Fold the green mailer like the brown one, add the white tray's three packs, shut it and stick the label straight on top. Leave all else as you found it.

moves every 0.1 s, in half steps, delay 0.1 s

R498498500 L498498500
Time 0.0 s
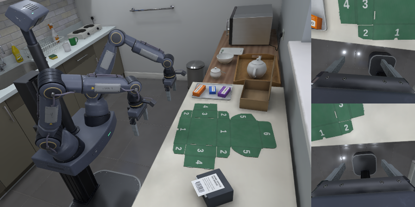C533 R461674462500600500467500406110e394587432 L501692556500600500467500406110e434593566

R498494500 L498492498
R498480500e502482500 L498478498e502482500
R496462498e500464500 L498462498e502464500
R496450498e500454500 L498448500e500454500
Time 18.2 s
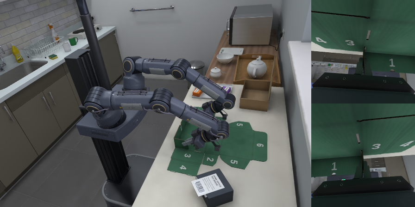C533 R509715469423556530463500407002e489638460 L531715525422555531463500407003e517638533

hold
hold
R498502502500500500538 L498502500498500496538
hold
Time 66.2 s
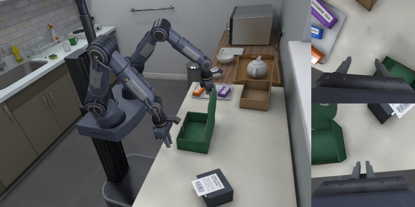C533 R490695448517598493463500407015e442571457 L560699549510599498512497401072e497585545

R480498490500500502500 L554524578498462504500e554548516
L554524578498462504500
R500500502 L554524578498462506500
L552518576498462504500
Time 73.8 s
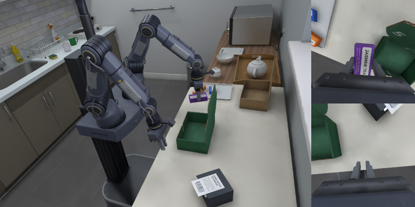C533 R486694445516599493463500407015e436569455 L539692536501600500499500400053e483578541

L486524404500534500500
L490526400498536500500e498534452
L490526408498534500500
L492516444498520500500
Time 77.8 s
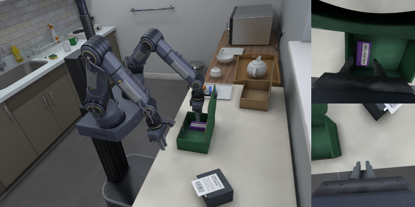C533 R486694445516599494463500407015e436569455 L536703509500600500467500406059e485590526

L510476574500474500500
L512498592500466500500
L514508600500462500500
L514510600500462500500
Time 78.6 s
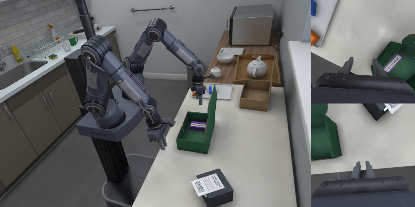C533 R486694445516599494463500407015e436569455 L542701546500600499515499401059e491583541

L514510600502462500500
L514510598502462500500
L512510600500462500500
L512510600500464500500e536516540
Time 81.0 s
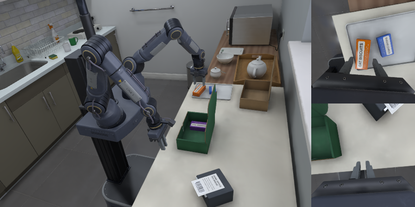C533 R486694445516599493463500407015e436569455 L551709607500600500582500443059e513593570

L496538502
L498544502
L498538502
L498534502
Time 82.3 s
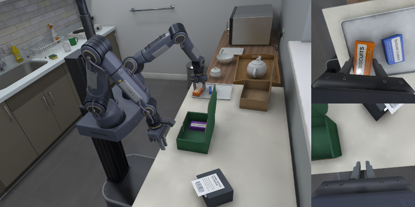C533 R486694445516599493463500407015e436569455 L551722608500600500583500444059e519601572

hold
L498498500500500500497
hold
L498498500500502500497
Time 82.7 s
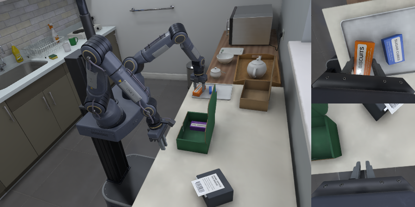C533 R486694445516599493463500407015e436569455 L551722608500600500583500444052e519601572

hold
hold
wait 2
L498468500e490484488
L498440498500500498497e476464480
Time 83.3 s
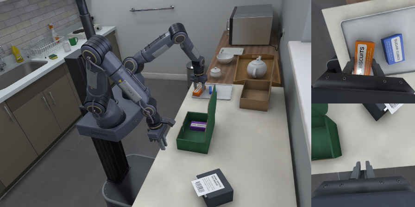C533 R486694445516599493463500407015e436569455 L551722608500600500582500443049e519601572

L496428488500504498509
L490438472500508500500
L484454442500518500500
L476470414500528502497
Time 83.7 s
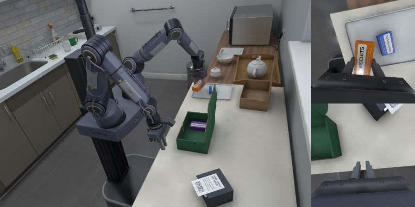C533 R486694445516599493463500407015e437569455 L550709605501600500581499441048e513592568

L472478398500534500496
L470480392500536500509
L468480396500536500500
L468480396500536500500e452480446
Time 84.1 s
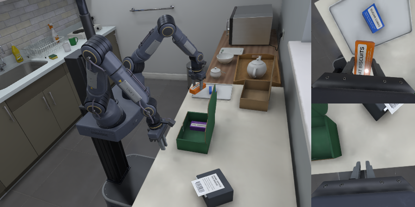C533 R486694445516599493463500407015e437569455 L545704585500600500565500424049e503584559

L468480394500536500500
L468482396500536500500
L468482396500536500500
L468482398500536502500
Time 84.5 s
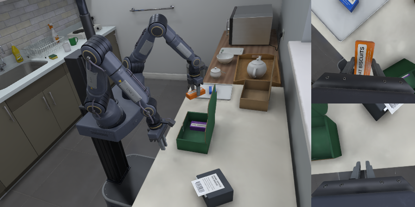C533 R486694445516599493463500407015e437569455 L539700562501600500543500410048e492579548

L470484396498536502500
L474488398498536500500
L478490394498536500500e462508456
L482494394500534500500e468516452
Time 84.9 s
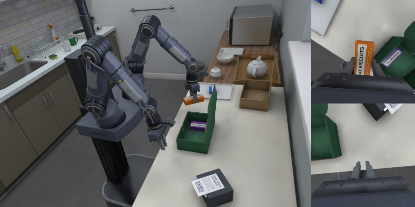C533 R486694445516599493463500407015e437569455 L533697540500600500517500401048e482578540

L488500392500534500500e478520454
L494504392500534500500e488524458
L498506390498534500500e492532456
L498508392498532500500e496536458
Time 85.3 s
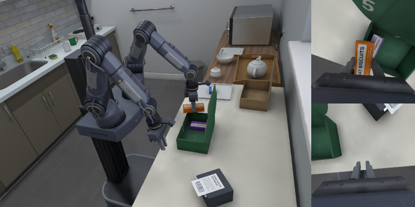C533 R486694445516599493463500407015e437569455 L530697517500600501492501400048e477582530

L500508394498532500500e500538460
L500508400500530500500
L500504436500520500500
L498500478
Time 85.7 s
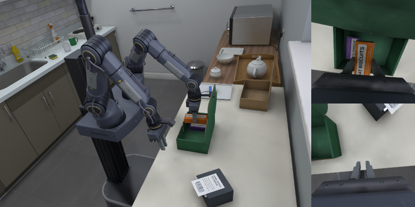C533 R486694445516598493463500407015e436569455 L530699494500600501469501405048e476590521

hold
hold
hold
hold
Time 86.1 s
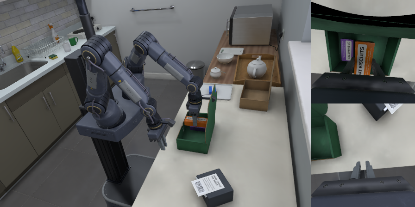C533 R486695445516599494463500407015e436569455 L530699491500600500466500406048e476591520

hold
hold
L500498506
hold
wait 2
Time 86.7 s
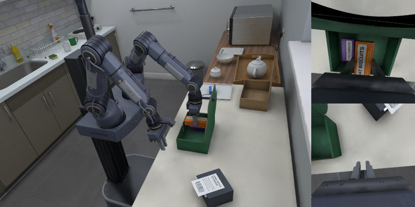C533 R486695445516599494463500407015e436569455 L530699492500600500466500406048e476591521

L500536502
L500574502
L500592504
L500582502498502498500
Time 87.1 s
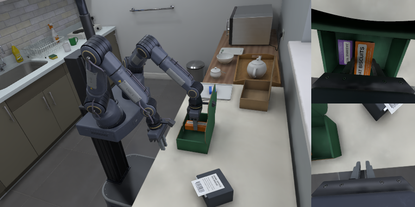C533 R486695445516599494463500407015e436569455 L530709492500600501466501406048e479595518

L498564502
L498546502
L498522502
hold
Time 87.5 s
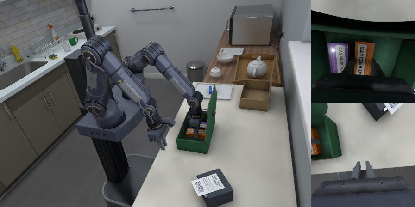C533 R486694445516599494463500407015e436569455 L530722492500600500465500406048e484603515

hold
L500498502500500500510
L500498502500500500506
hold
hold
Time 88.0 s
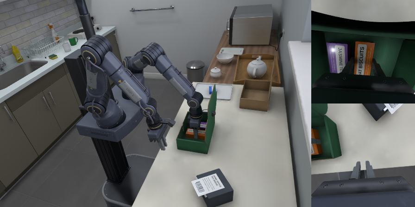C533 R486695445516599494463500407015e436569455 L530722492500600500465500406057e484604515

hold
hold
L498484502
L498456502
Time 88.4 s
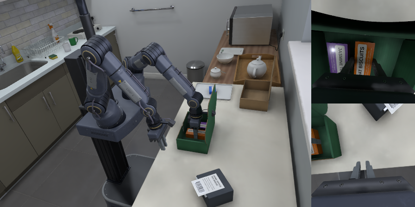C533 R486695445516599494463500407015e436569455 L530722492500600500465500406054e484604515

L500428502e476460514
L500406502e468450518
L502410514500504500500
L512428536500512500500
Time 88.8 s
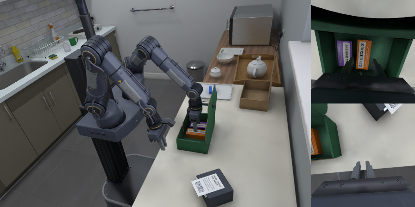C533 R486694445516599494463500407015e436569455 L530706492501600500465500406054e479596518

L522456564500520500500
L532482588500530502500
L536496600500534500500
L538502602500534500500
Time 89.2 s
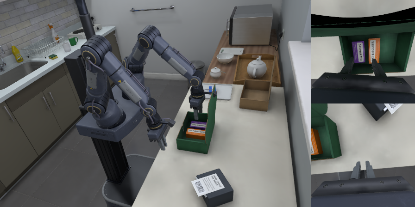C533 R486695445516599494463500407015e436569455 L536698506500600500449500414054e482587528

L536502602500536500500e544488558
L536504602500536500500
L538506604502536500500
L538510602502536500500
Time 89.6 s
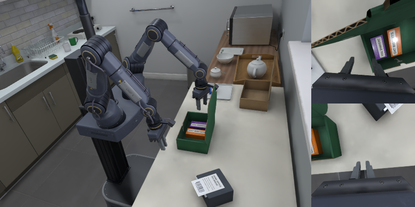C533 R486694445516599494463500407015e436569455 L544699528500600500429500430054e491583541

L538512600500536498500
L538514602500536498500
L536514602500534500500
L536516602500534500500e538516562
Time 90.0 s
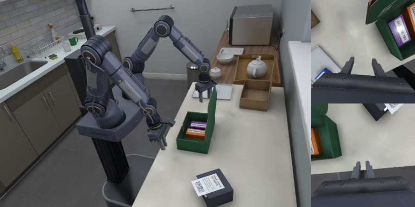C533 R486694445516599494463500407015e436569455 L552702549500600500413500451054e501583556

L536514600500536500500
L536514600500536500500
L538512598500536498500
L538510602500536498500
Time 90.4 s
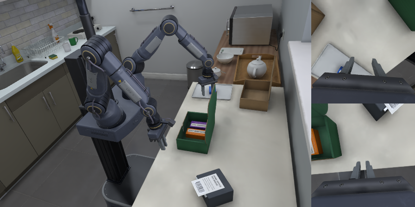C533 R486694445516599493463500407015e436569455 L561706570500600500403500475054e508587570

L536508602500536500500
L536508600500534500500
L538510600500534498500
L538508602500536498500e520538554
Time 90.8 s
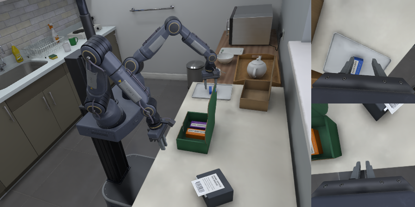C533 R486694445516599493463500407015e436569455 L569708592500600500400500500054e513592585

L528506580500528500500e516532540
L512502538502514500500
hold
hold
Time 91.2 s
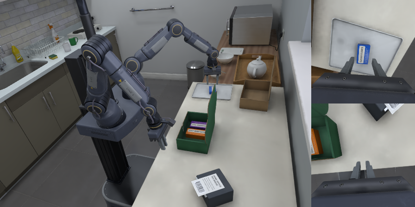C533 R486694445516599493463500407015e436569455 L574709605500600500401500517054e516598594

hold
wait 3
L498498498
L496498496
hold
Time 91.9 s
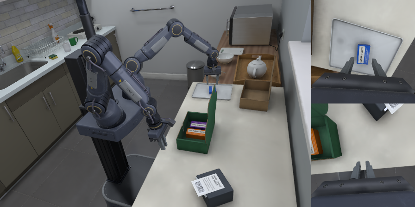C533 R486694445516599493463500407015e436569455 L574709605500600500401500516054e516598593

L498498498
hold
hold
L498518500
L498538502
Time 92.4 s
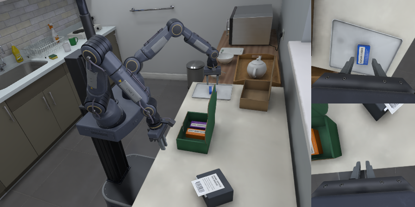C533 R486694445516599493463500407015e436569455 L574709604500600500401500516054e516598593

L500544502
L500538502
L498532500
L496528500
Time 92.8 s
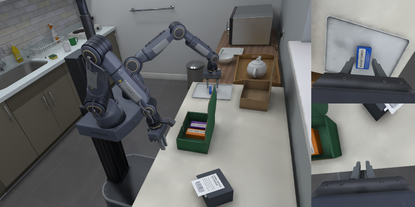C533 R486694445516599493463500407015e436569455 L574718605500600500401500516054e519603594

L498516500
hold
hold
hold
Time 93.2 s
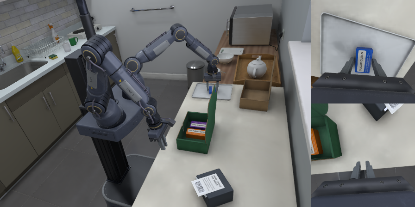C533 R486694445516599493463500407015e436569455 L574721605500600500401500516054e521606594

L498498500500500500497
hold
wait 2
L498498498500500498497
hold
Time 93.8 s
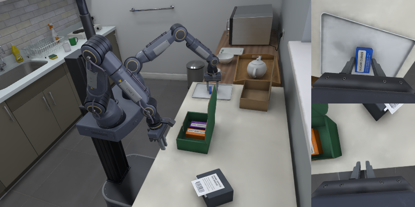C533 R486694445516599493463500407015e436569455 L574722605500600500401500516048e521606594

L498498500500500500497
hold
hold
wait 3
L496468498
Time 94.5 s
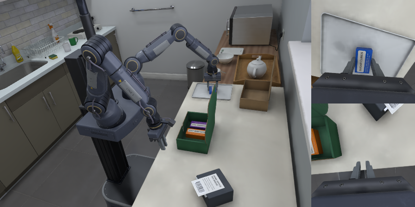C533 R486694445516599493463500407015e436569455 L574722605500600500401500516046e521606594

L496440498
L494430490500498500500
L488440476500492500500
L480454446500484500500
